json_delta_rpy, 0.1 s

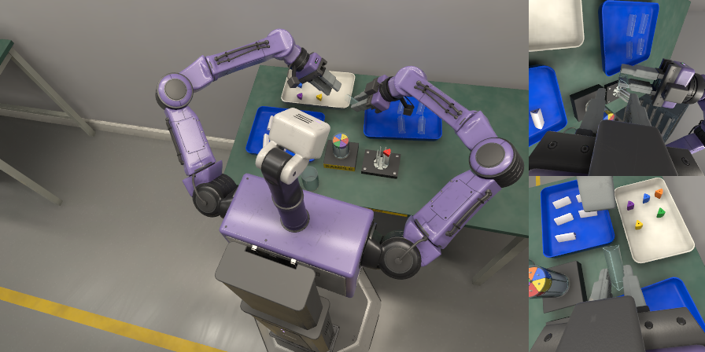R 526 -10 122, 0 68 -73, 100 5 5, 21. L 521 70 181, 0 -70 -71, 0 -71 70, 34. Base. Camera -252 -227 1257, 35 31 -88, 37 -91 -17

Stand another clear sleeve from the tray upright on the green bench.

{"right": {"rotation": {"roll": 0.1, "pitch": 0.2, "yaw": -0.1}, "grip": 0.17}, "left": {"position": {"x": -0.2, "y": -8.7, "z": -7.4}, "rotation": {"roll": 0.0, "pitch": -0.2, "yaw": 0.0}}}
